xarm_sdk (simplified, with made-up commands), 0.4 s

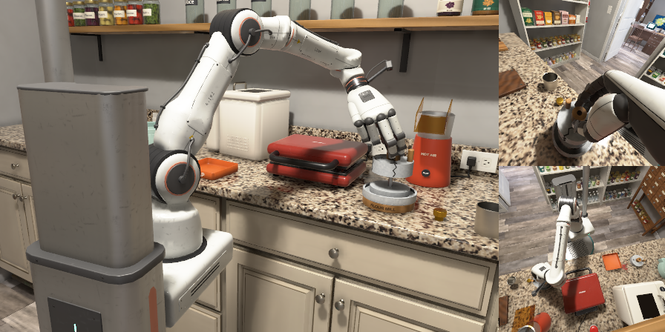R 502 -454 168, 14 -38 -91, -94 -34 0, 27, tips 20 42 176, 34 90 178, 8 90 177, -14 60 79, -31 60 72. Base. Camera -655 -477 425, 89 35 -28, 37 -93 1
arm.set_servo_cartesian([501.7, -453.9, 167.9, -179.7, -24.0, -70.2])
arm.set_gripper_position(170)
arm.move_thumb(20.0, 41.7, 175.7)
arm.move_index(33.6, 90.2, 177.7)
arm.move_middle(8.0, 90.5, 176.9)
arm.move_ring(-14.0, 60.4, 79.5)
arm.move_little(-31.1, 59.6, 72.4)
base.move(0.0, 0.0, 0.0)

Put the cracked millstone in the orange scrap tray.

arm.set_servo_cartesian([503.1, -432.5, 244.7, -179.7, -24.0, -68.2])
arm.set_gripper_position(77)
arm.move_thumb(25.1, 77.5, 162.7)
arm.move_index(30.7, 71.8, 171.5)
arm.move_middle(7.8, 73.8, 169.8)
arm.move_ring(-14.2, 60.8, 79.0)
arm.move_little(-30.6, 59.6, 72.4)
base.move(-0.1, -0.1, 0.0)
